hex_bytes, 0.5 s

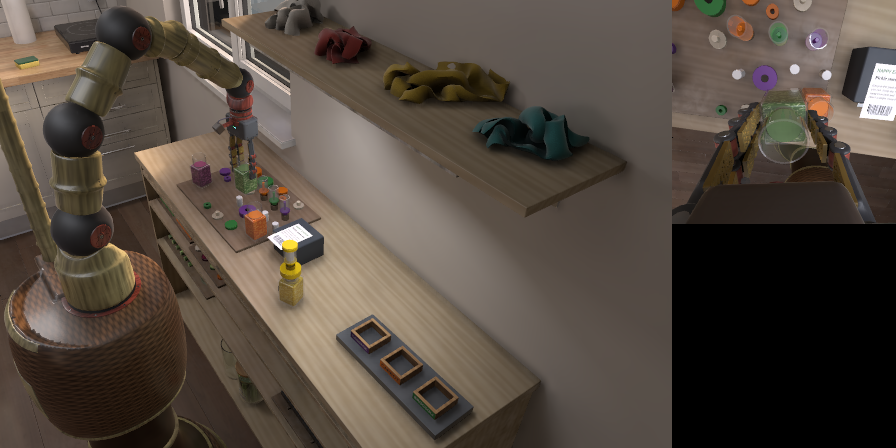R -257 894 1466, -1 100 1, 72 1 -70, 55. Base. Camera 1112, 1 60 80, 100 -2 0

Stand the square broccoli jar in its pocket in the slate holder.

715DD17BA7E4805853B20800800800
